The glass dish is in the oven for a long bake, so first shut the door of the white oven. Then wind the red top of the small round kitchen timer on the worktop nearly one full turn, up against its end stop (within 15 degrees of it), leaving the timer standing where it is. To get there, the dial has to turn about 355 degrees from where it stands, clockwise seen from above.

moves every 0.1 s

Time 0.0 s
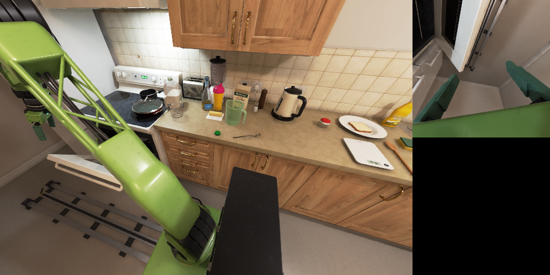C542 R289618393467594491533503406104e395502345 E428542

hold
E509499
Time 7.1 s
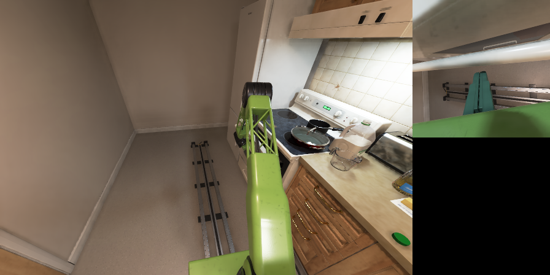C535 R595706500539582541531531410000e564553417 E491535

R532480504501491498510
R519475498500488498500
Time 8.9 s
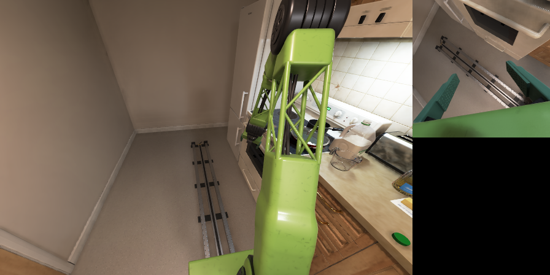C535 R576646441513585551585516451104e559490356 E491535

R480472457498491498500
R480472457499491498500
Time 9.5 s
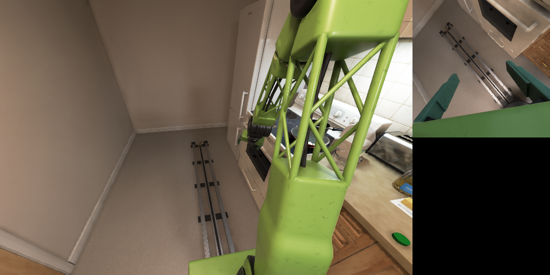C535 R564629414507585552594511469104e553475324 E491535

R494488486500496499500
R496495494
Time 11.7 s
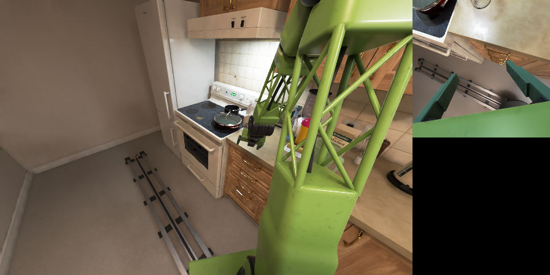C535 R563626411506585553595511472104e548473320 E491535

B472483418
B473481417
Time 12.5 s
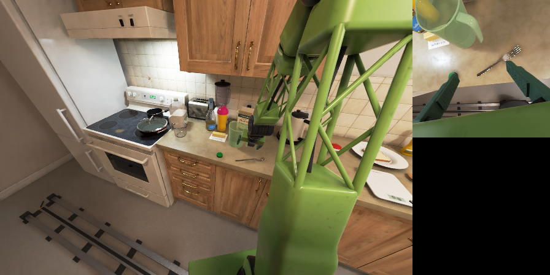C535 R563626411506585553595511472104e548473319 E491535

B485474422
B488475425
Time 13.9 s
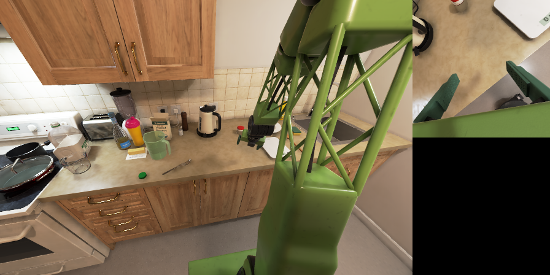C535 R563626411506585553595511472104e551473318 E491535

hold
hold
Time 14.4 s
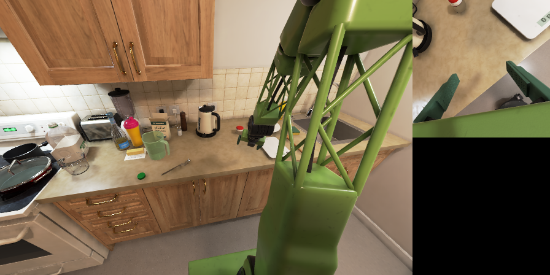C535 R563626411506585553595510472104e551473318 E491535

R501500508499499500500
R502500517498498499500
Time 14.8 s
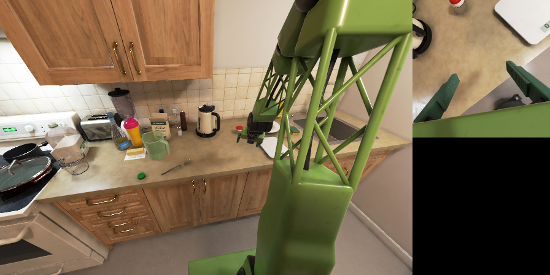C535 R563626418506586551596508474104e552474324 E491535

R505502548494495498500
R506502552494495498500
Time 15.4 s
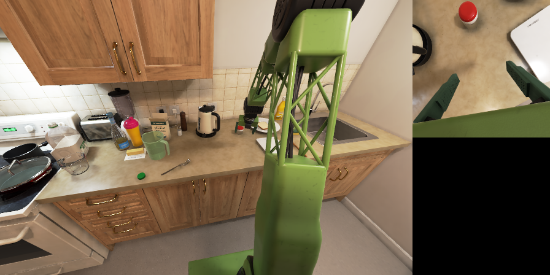C535 R567627452504592538599501486104e555485348 E491535

R506506554493493498500
R505507553493493498500
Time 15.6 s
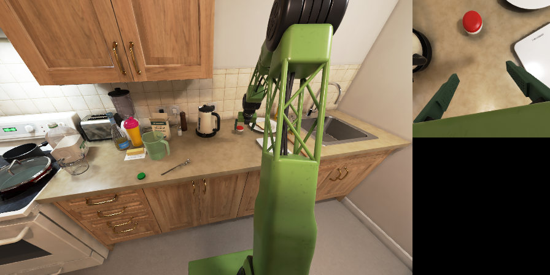C535 R568629463504594533600499491104e556491358 E491535

R505509552492492498500
R505512552491492499500
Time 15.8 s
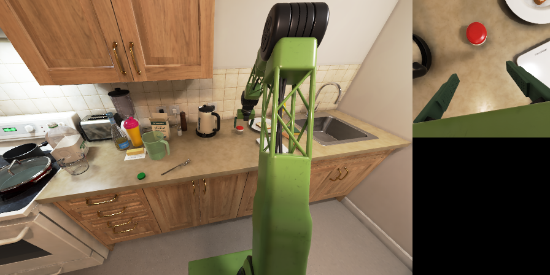C535 R569630475504596527600497497104e557497368 E491535

R505516550490491499500
R504518546489490500500
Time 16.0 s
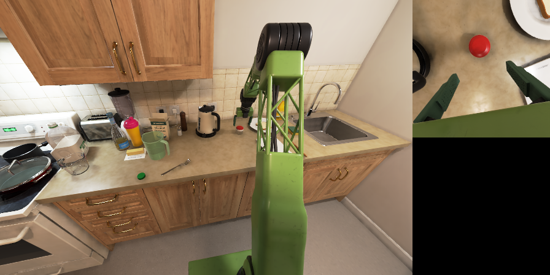C535 R570634486502598519600497504104e558506379 E491535

R503519537488491500500
R503520527488492501500
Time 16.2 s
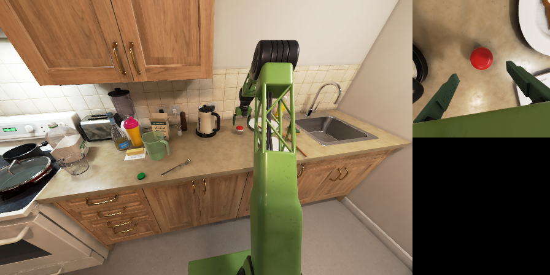C535 R571638494501599510599498512104e559516389 E491535

R501517516491494501500
R501511508494496501500
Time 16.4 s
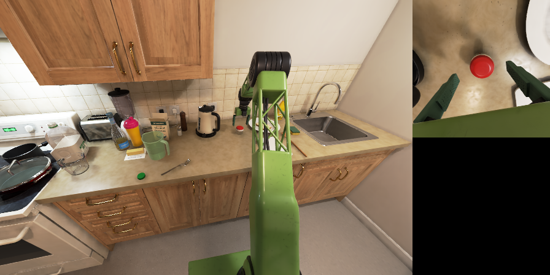C535 R571642498500600502599500517104e560523395 E491535

R500504502
hold
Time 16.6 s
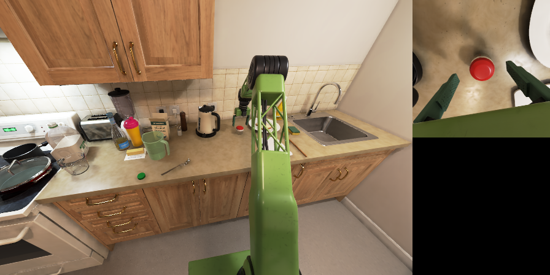C535 R571643499499600500598501518104e560525397 E491535

hold
hold
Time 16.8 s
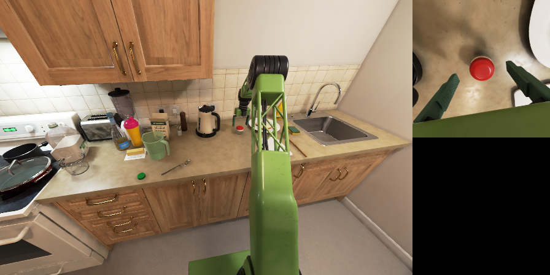C535 R571643499499600500598501518104e560525397 E491535

R501509498500500499484
R502517495500500499478
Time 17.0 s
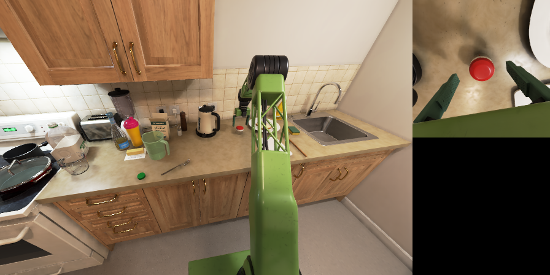C535 R572644498500600500598500518101e560525398 E491535

R501521496
R500518498
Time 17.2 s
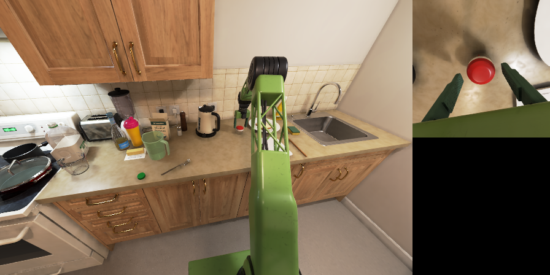C535 R572649497500600500598500518082e560527399 E491535

R500511500
hold
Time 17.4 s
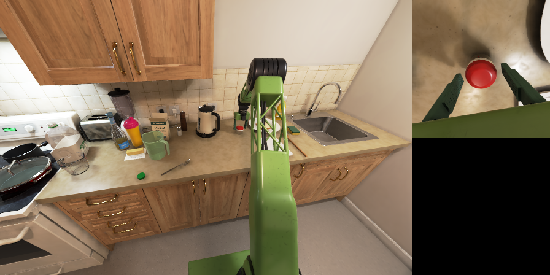C535 R572652497500600500598500518082e560528399 E491535

hold
R500500500500500500466
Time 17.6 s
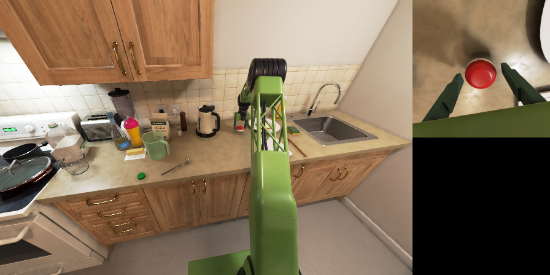C535 R572652497500600500598500518082e560528400 E491535

R500500500
hold
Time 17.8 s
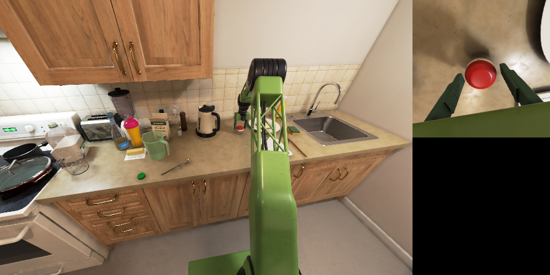C535 R572652497500600500598500518071e560528400 E491535

hold
hold
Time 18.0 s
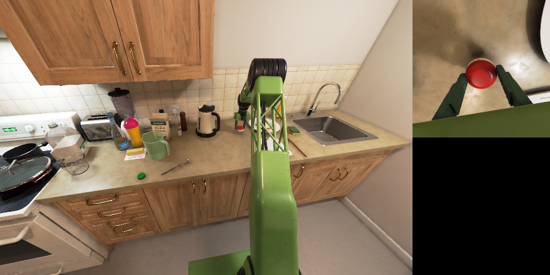C535 R572652497500600500598500518061e560528399 E491535

hold
R500500500
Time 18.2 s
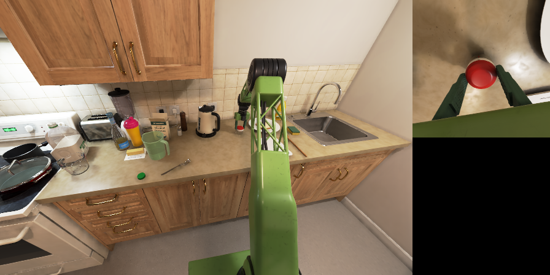C535 R572652497500600500598500518060e560528399 E491535

R500503500
R500506500500502500500
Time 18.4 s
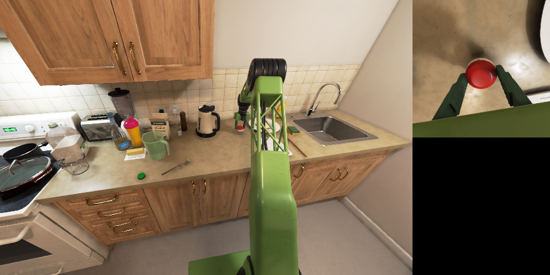C535 R572652497501600500598499518060e560528400 E491535

R500506500500512500500
R500506500500523501500
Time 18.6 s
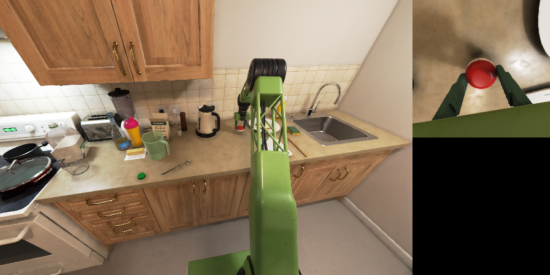C535 R572652497501600500600499506060e560528400 E491535

R500506500500533500500
R500506500500538500500
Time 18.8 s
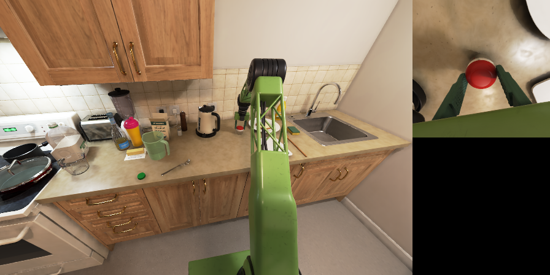C535 R572652497501600500598499480060e560528400 E491535

R500506500500540501500
R500506500500541500500
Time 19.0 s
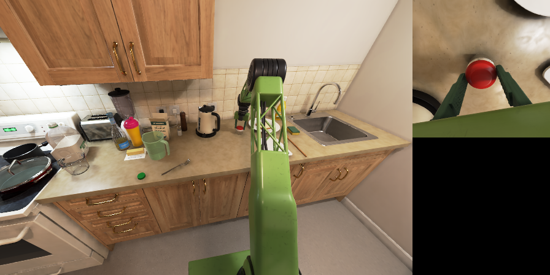C535 R572652497501600500587499452060e560528400 E491535

R500506500500541500500
R500506500501540501500
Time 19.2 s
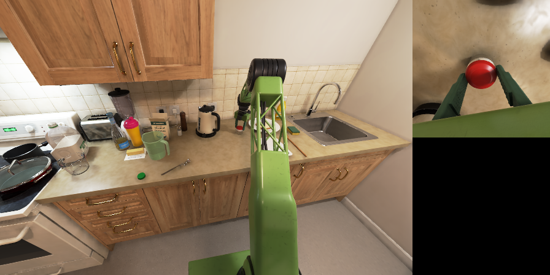C535 R572652497501600500569500427060e560528400 E491535

R500506500500541500500
R500506500500541500500
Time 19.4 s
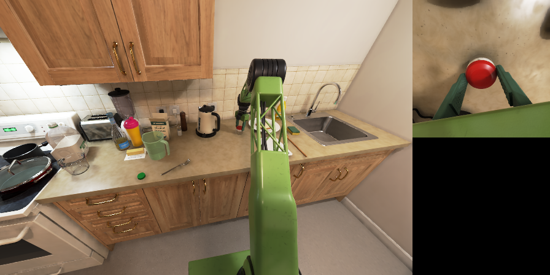C535 R572652497501600499544499410060e560528400 E491535

R500506500501541500500
R500506500501541500500
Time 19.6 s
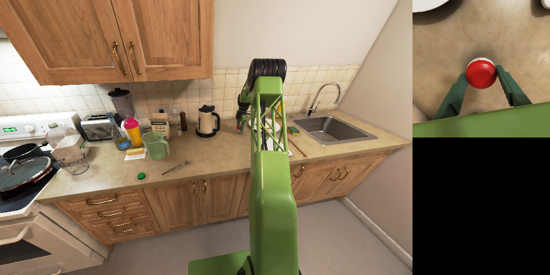C535 R572652497500600500515500401060e560528400 E491535

R500506501501540500500
R500506501501540500500
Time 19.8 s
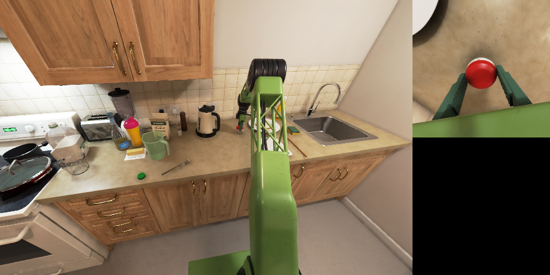C535 R572652497500600499485499401060e560528400 E491535

R500506501501541500500
R500506500501541500500
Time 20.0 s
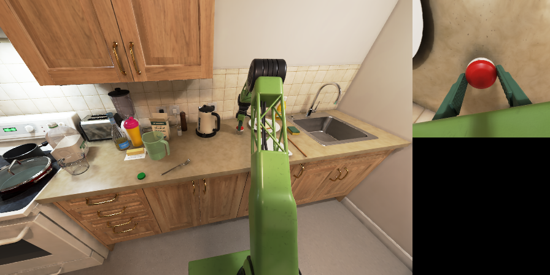C535 R572652497500600499456499410060e561528400 E491535

R500506500501541499500
R500506500501541499500
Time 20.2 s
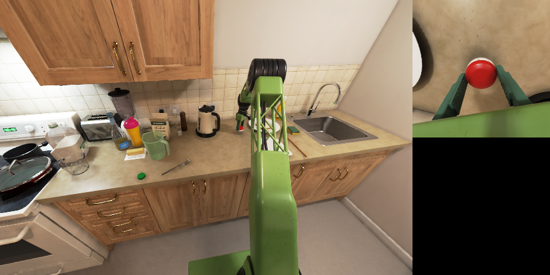C535 R572652497500600500431500428060e561528400 E491535

R500506501500541500500
R500506501500538500500
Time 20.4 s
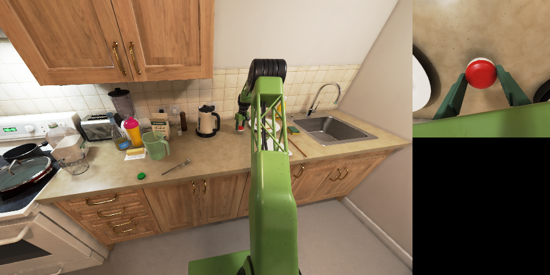C535 R572652497499600499412499452060e561528400 E491535

R500506500501533499500
R500506500500524499500
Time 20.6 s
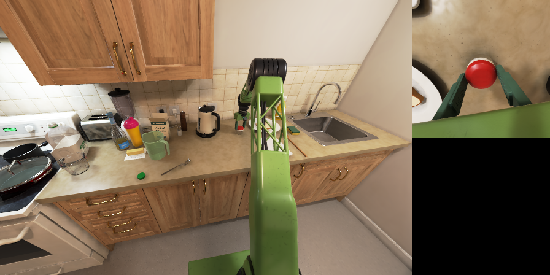C535 R572652497500600500404500472060e561528400 E491535

R500506500500512500500
hold
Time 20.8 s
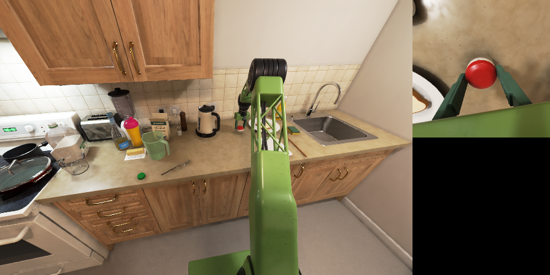C535 R572652497499600500402499478060e561528400 E491535

hold
R500503500500500499510
